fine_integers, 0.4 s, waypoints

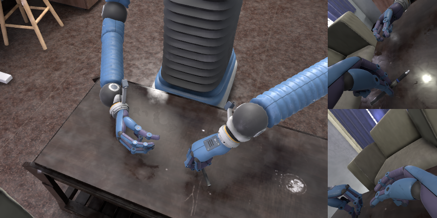R 786 60 96, 8 99 -12, 100 -8 0, 19, tips 15 25 144, 24 59 143, 7 59 142, -9 31 70. L 783 222 54, 0 -1 -100, -60 80 0, 7, tips 15 -28 144, 24 -51 142, 7 -51 142, -9 -33 64. Camera 1203 262 807, -59 -23 -77, -37 93 0
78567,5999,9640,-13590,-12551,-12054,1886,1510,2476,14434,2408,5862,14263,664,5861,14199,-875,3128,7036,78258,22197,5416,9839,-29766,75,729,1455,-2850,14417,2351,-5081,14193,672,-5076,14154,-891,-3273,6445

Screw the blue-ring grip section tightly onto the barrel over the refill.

78561,6067,9539,-13588,-12551,-12047,1805,1558,2419,14335,2505,5906,14268,667,5808,14193,-877,3127,7047,78346,20620,7416,10287,-27629,2107,0,1485,-3182,14422,2397,-4863,14223,658,-4925,14172,-889,-3226,6456
